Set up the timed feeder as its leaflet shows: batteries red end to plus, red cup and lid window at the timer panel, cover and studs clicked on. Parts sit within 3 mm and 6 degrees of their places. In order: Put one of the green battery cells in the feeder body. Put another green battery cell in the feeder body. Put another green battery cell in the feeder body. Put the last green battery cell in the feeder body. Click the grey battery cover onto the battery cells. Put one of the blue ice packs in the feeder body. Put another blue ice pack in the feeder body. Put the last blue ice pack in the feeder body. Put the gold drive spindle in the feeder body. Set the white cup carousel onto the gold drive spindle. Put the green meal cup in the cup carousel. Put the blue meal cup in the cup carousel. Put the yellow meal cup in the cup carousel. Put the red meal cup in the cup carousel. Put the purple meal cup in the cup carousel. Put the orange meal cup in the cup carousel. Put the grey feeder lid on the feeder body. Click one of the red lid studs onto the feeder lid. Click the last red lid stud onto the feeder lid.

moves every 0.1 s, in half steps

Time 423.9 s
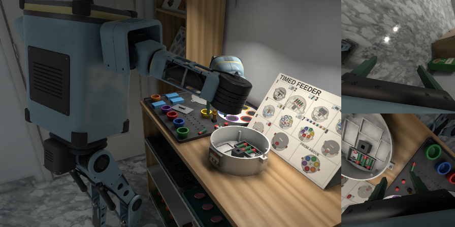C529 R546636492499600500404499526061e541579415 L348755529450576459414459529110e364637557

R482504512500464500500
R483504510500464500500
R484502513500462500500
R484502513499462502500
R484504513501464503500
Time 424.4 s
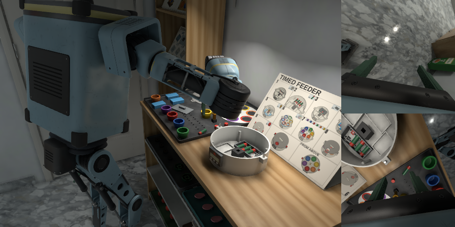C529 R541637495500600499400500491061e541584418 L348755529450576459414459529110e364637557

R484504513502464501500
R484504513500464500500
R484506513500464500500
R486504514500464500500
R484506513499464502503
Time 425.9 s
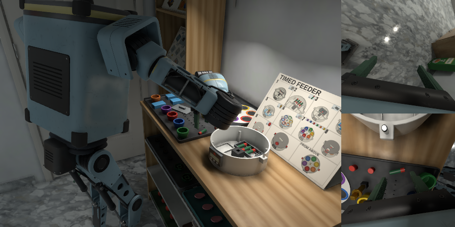C529 R532655503500600500431500428064e539597425 L348755529450576459414459529110e364637557

hold
hold
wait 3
R500502500
hold
R500500500
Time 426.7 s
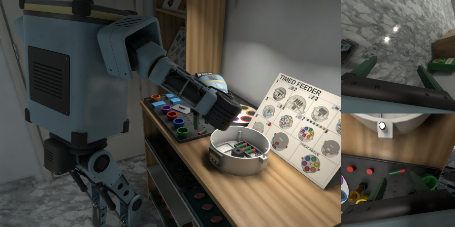C529 R532656503500600500431500428064e538597425 L348755529450576459414459529110e364637557

hold
hold
R503510499
R505520498
R505526498
R503524497498500499500
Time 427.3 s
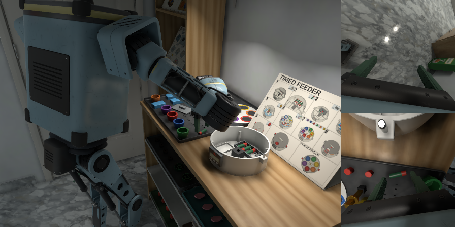C529 R533660502500600500431500428064e538598425 L348755529450576459414459529110e364637557

R503520499
R500512500
R500506500
hold
hold
R500500500500500500480
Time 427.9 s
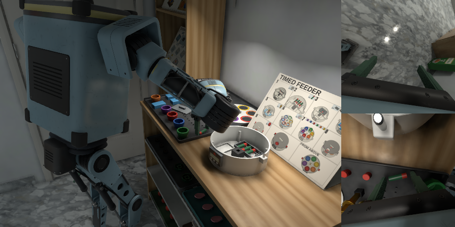C529 R533662502500600499431500428064e537600425 L348755529450576459414459529110e364637557

hold
hold
hold
hold
R500500500500500500496
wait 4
R500482500
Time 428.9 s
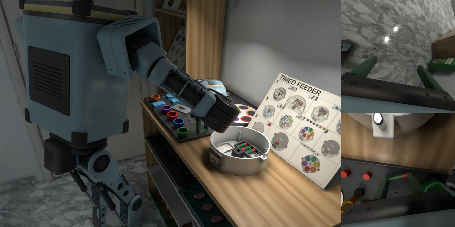C529 R533662502500600499431499428048e537600425 L348755529450576459414459529110e364637557

R502462501
R501440503
R499424502
R499418502
R499426502500500500500
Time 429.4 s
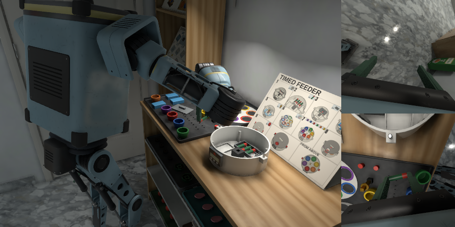C529 R533644502500600500431500428048e541593425 L348755529450576459414459529110e364637557

R499438502
R500452500
R500466500
R500478500
R500488500
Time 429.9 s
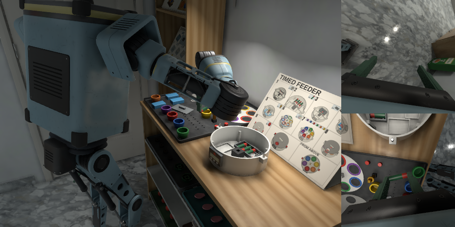C529 R533633502501600499431500428048e543590426 L348755529450576459414459529110e364637557

hold
hold
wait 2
R501500503502500501500e508474497
Re514456497
Re514456497
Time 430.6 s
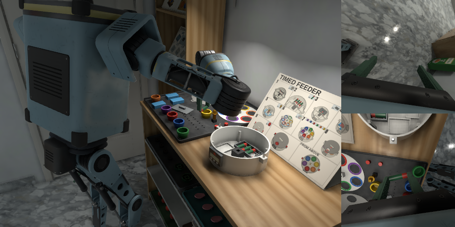C529 R534633503500600500431500428048e545585426 L348755529450576459414459529110e364637556

Re513464499
Re511466500
Re508468501
Re507470503
R501502498e506474500
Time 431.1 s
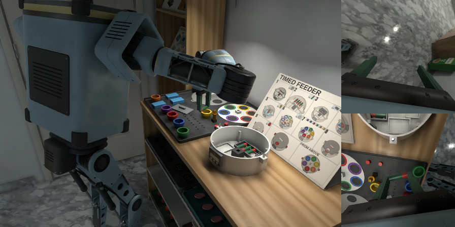C529 R533633503500600500431500428048e547576426 L348755529450576459414459529110e364637556

Re506478502
Re506478502
R500500500e505480504
Re504480501
Re503480503
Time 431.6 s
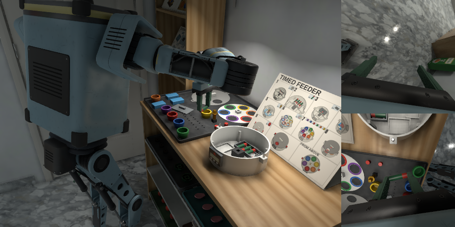C529 R533633502500600500431500427048e549570427 L348755529450576459414459529110e364637557

R500500500500502500500
Re504482501
hold
hold
hold
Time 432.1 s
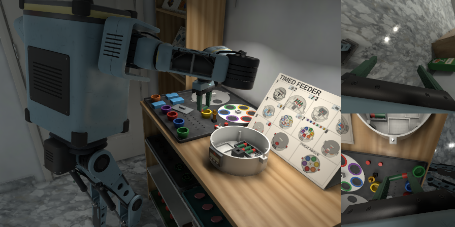C529 R533633502500600500431500428048e549566427 L348755529450576459414459529110e364637557

hold
R513500488500502500500
R527502474500504500500
R544502455500508500500
R560504440500510500500
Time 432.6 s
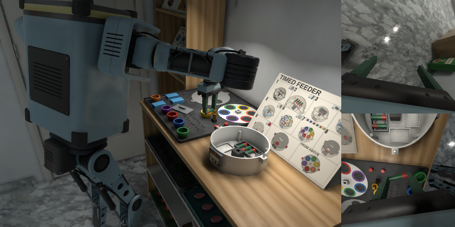C529 R541634495500600500428500431048e547564421 L348755529450576459414459529110e364637557

R568504430500512500500
R571504429500512500500
R572502427501512498500
R572502427501514498500
R572504427500514500500e475488464
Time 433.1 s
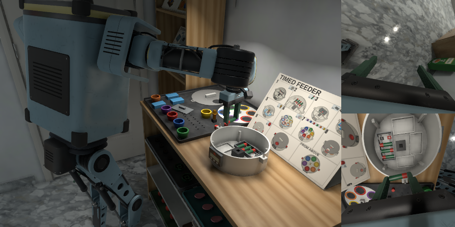C529 R561635476500600500420500440048e539557406 L348755529450576459414459529110e364637557

R572504427500512500500
R569504433501512498500
R562510436498512499500
R550520449498510499500
R538530463
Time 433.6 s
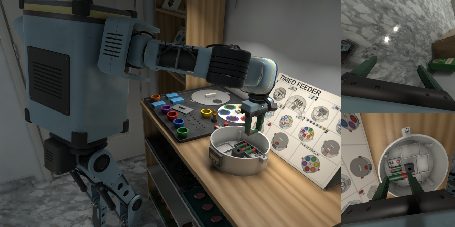C529 R577639460500600500414500449048e535555402 L348755529450576459414459529110e364637556

R519544479500502500500
R506554491500502500500
R501554498
R500548500
R500534500
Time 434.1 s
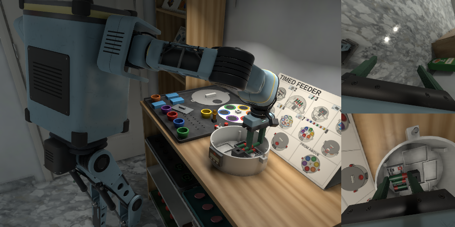C529 R579652458499600500414499450048e538557405 L348755529450576459414459529110e364637556

R500520500
R500508500
R500504500
hold
hold
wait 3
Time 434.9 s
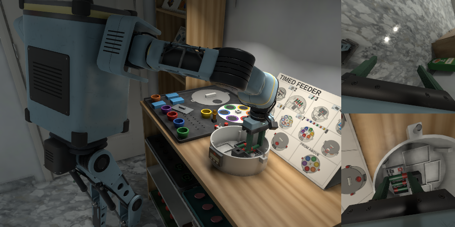C529 R579654458500600500413500450048e538558406 L348755529450576459414459529110e364637556

R506510502503498499500
R512520503
R508524501502498501500
R504524500
R502520501
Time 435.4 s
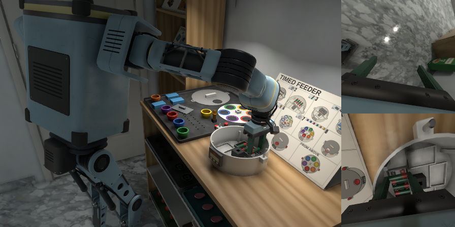C529 R581659459499600502414500449048e540560408 L348755529450576459414459529110e364637556

R500516500
R500510500
hold
hold
hold
R500500500500500500510
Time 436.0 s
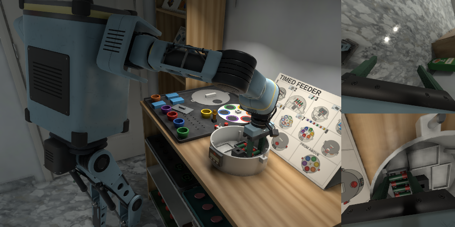C529 R581661459500600502414500449048e541561409 L348755529450576459414459529110e364637556

R500500500500500500504
hold
hold
R500490500
R498472499
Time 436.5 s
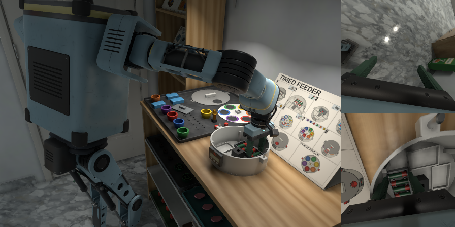C529 R581661459499600502414500449052e540560409 L348755529450576459414459529110e364637556

R500448500
R499424502
R494410509
R487408521
R475426542500496500497
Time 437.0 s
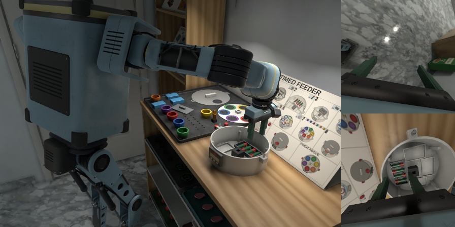C529 R579640461500600502414501449052e536555403 L348755529450576459414459529110e364637556

R459454566499494502500
R448478583499494502495
R445496590500492500500
R443504589500492500500
R443506589499492502500
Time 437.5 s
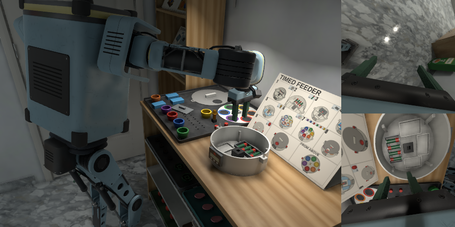C529 R566634482500600501418501443046e541558410 L348755529450576459414459529110e364637556

R443506589499492502496
R443506589500492500500
R443506589500494500497e532524573
R443506589500494500500
R445504590500492500500
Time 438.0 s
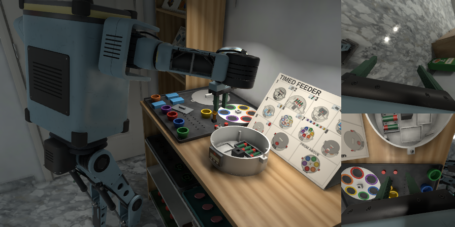C529 R550635506500600501422501438039e550566429 L348755529450576459414459529110e364637556

R442506587500492500500
R443506589500492500495
R443506589500492500500e509522596
R443504589500492500500e504518598
R443504589500494500500e498518598
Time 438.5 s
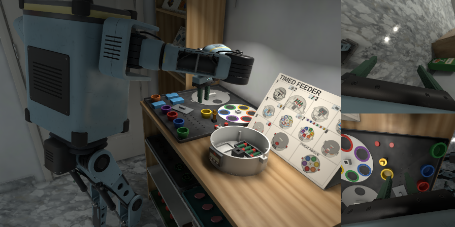C529 R534636530500600500427500432034e553573454 L348755529450576459414459529110e364637556

R441506589502494501495e492520598
R442506587500492500500e483518597
R445514584500492500500e476518594
R448522583500494500500e471518590
R453538570500494500497
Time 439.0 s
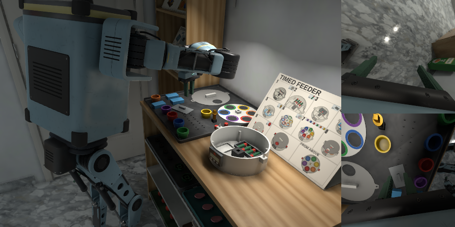C529 R519639553500600500431500427029e548578481 L348755529450576459414459529110e364637556

R464548553
R478554534502496501500
R489554517
R494542509
R497528503
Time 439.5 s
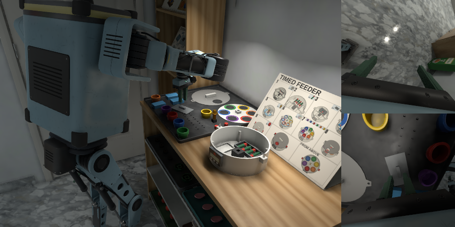C529 R513652562500600500433500425026e542585491 L348755529450576459414459529110e364637557

R500516500
R500508500
hold
hold
hold
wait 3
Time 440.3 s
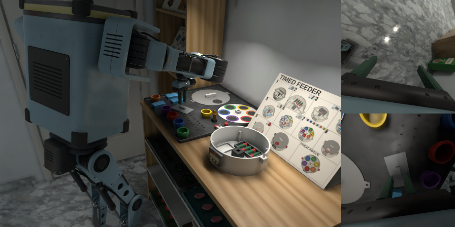C529 R513655562500600500433500425026e541587491 L348755529450576459414459529110e364637557

R499512497500498500500
R498524495498496499500
R497530497
R498528499501498498500
R499524497
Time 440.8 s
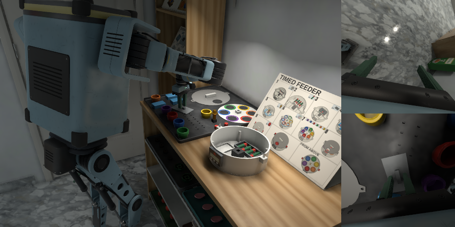C529 R512661561501600500435500424026e540589491 L348755529450576459414459529110e364637557

R501516498
hold
hold
R500500500500500500480
hold
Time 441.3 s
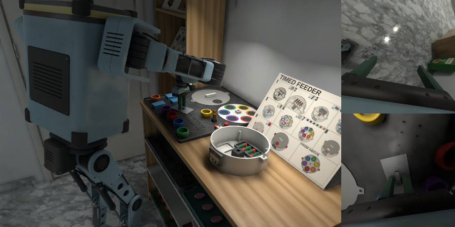C529 R512662561501600500435501424015e540590491 L348755529450576459414459529110e364637557

hold
hold
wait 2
R499482502
R500460500
R503432497e517462496
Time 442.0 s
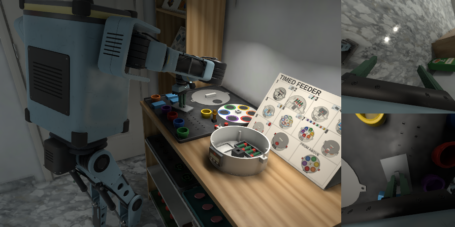C529 R512658561501600500435501424011e541588490 L348755529450576459414459529110e364637557

R506414490499502502500
R517408474
R528414455499504502500
R542436437500506500500
R550462423500508500500
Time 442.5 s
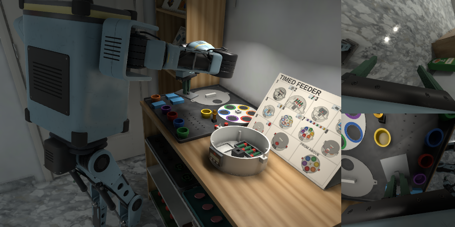C529 R519636552501600501433501426011e549577480 L348755529450576459414459529110e364637556

R556484412498508499500
R557496409498508499500
R557502409499510502500e514478398
R557504409499510502500
R557502409500508500500
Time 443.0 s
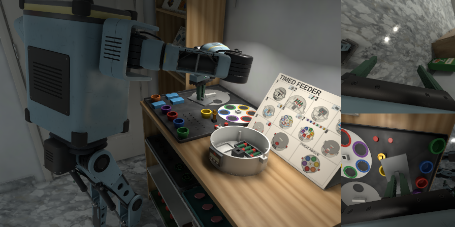C529 R534635527500600500427500432011e553572452 L348755529450576459414459529110e364637557

R557502411500508500500
R557502409498508499500
R557502409498510499500
R556502408500510500500
R557502409500508500500
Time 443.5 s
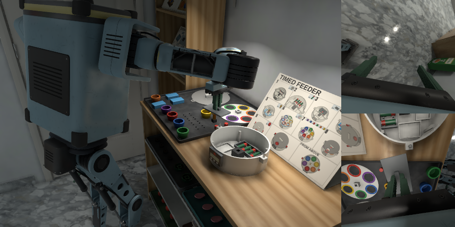C529 R550636503500600500421500438011e549566427 L348755529450576459414459529110e364637557

R558500407498508499500
R557500409498508499500
R557502411500510500500
R557502409501510498500
R553504414501508498500
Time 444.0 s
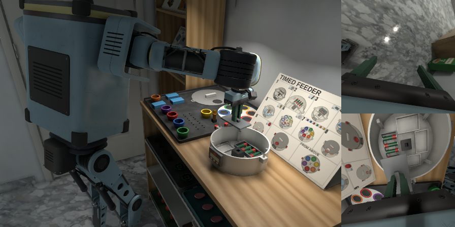C529 R566637479500600500416500445011e540558409 L348755529450576459414459529110e364637557

R548510422500506500500
R535524443500506500500
R521540463
R509554482
R504560495498500499500
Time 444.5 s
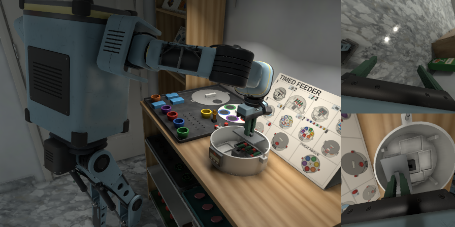C529 R574645465500600500414500449011e538556405 L348755529450576459414459529110e364637557

R502558501
R500552500
R498538499
R500522500
R500510500
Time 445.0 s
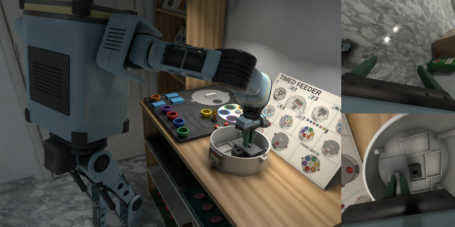C529 R574657465500600500414500449011e541560409 L348755529450576459414459529110e364637557

R500510500
hold
hold
hold
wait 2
R504512501501500496500
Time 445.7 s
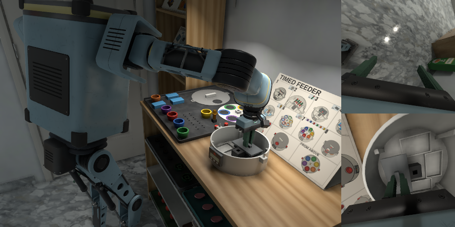C529 R574657465499600499414499449011e541560409 L347755529450576459414459529110e364637557

R509516504
R511516504
R510516502501500496500
R506508502501500496500
hold
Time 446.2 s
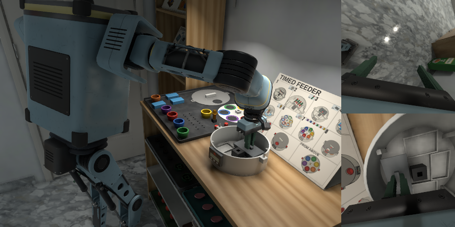C529 R576660466502600500414502449011e541561410 L348755529450576459414459529110e364637557

hold
hold
hold
hold
hold
R502504501
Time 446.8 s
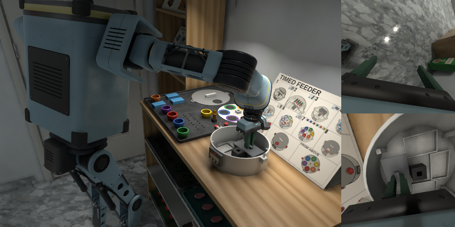C529 R576659466502600500414502449011e541561410 L348755529450576459414459529110e364637557

R503510499
R501514498
R501512498
R501518498
R501522498
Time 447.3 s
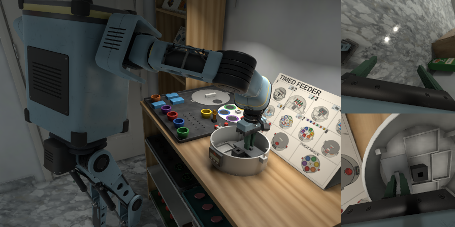C529 R576661466502600501414502449011e542562411 L347755529450576459414459529110e364637557

hold
hold
hold
R501514498
R501508498
R501502498
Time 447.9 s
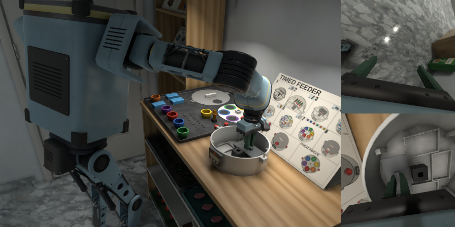C529 R576661466502600501414502449011e542562411 L347755529450576459414459529110e364637557

R501496498
hold
hold
hold
R500498500
R500500500500500500510
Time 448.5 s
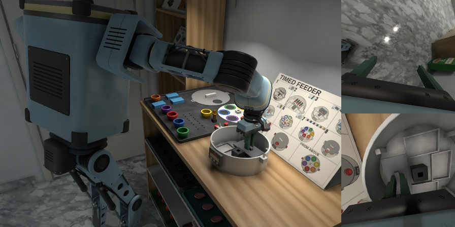C529 R576661466502600501414502449011e542562411 L348755529450576459414459529110e364637557

R500500500500500500509
hold
hold
R500498500
R500482500
R500460500
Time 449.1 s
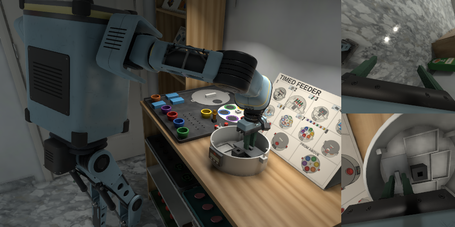C529 R576659466502600501414502449020e541561410 L348755529450576459414459529110e364637557

R499434502
R495414507500498500500e483482472
R483410526499492502500
R472420549499484502503
R461446571499478502500
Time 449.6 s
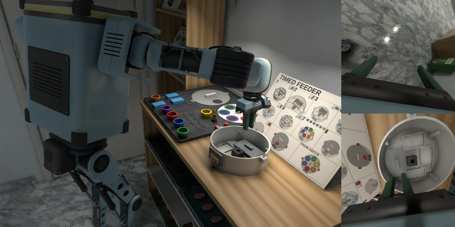C529 R573638471502600500417502444022e538557406 L348755529450576459414459529110e364637557

R452472589499474502503
R448492593499472502500
R447502597502470501500
R445506595501470503500
R445506595499470502504e533524575
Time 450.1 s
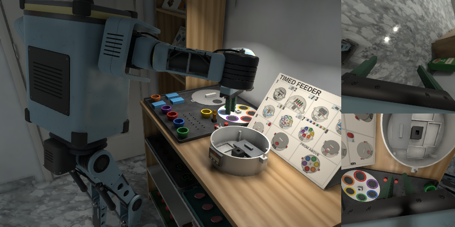C529 R559634496501600501435501424025e547564420 L348755529450576459414459529110e364637557

R446506593500470500500
R447504595500470500500
R446508593499472502500
R445504595502470501504
R445504595500470500500e511518597
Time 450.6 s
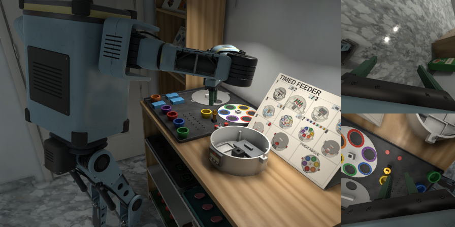C529 R544635521501600501459501409033e553571444 L348755529450576459414459529110e364637556

R445504595500470500500
R446504593500470500500
R446504593502472501504
R445504595501472503500
R445504595499470502500
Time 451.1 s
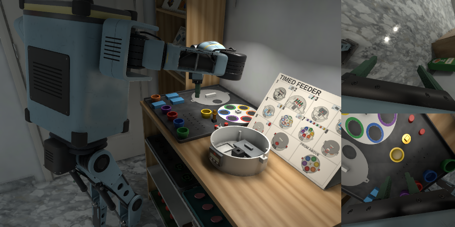C529 R529636546500600501486501401037e551575471 L348755529450576459414459529110e364637557

R446504593500470500500e471504600
R446504593500470500504
R446504593502470501500
R446504593502470501500
R446504593502472501500
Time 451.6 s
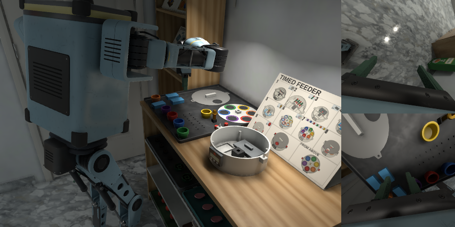C529 R514637572500600500515500401041e541577498 L348755529450576459414459529110e364637557

R446506593500472500504
R448514589500472500500
R452524582502472501500
R460540568503478499500
R471552553503484499500
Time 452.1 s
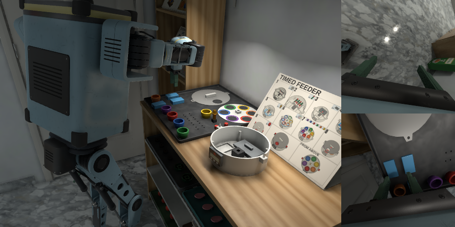C529 R501642595500600500539500408045e520579520 L348755529450576459414459529110e364637557

R481554531500490500500
R492550516500494500500
R500540506
R502526501e493504502
R500512500
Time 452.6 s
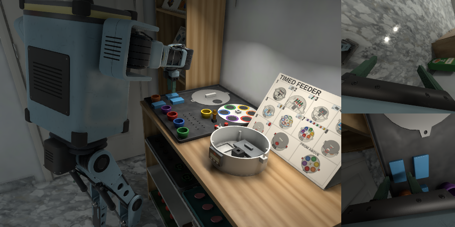C529 R498654600500600500544500410045e511584525 L348755529450576459414459529110e364637557

hold
R500502500
hold
hold
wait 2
R503512499501502498509
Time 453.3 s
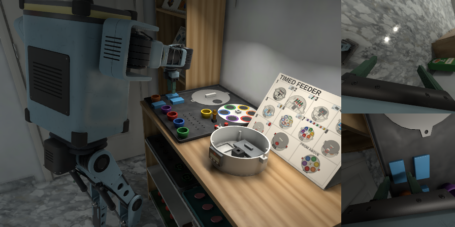C529 R498654600500600500544500410045e511584525 L348755529450576459414459529110e364637557

R505524498501504498511
R504530500
R504528500
R500522500
R500516500
